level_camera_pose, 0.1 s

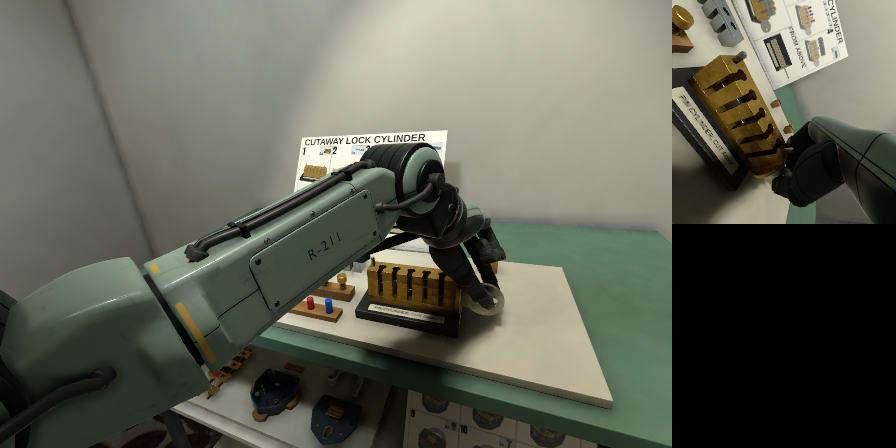R 193 285 399, 47 87 -15, 36 -4 93, 5, tips 20 43 149, 30 66 150, 8 66 150, -14 52 67. Camera 358, -4 36 93, 100 10 0
R548571350547587485536496593005t500500500i500500500m500500500r500500500

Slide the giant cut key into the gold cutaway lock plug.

R548571350547587485536497593013t500495500i500506500m500505500r500500501
